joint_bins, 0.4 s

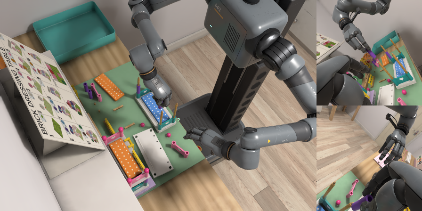R joints 57 32 -49 109 87 -77 -29, 454 85 275, 0 0 -100, -28 96 0, 9, tips 17 33 123, 25 58 124, 6 58 124, -14 43 56. L joints -26 60 26 126 115 -69 -58, 395 308 247, 13 -32 -94, -36 87 -35, 96, tips 17 13 122, 29 -106 123, 6 -107 125, -18 -107 121. Torso joints 709. Base. Camera 860 647 1415, -29 -41 -86, -87 49 6

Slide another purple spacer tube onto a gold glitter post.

130 123 125 129 126 128 129 0 128 128 128 128 128 128 128 128 128 128 128 128 128 128 128 128 128 128 128 255 128 128 128 128 128 128 128 128 128 128 128 128 128 128 128 128
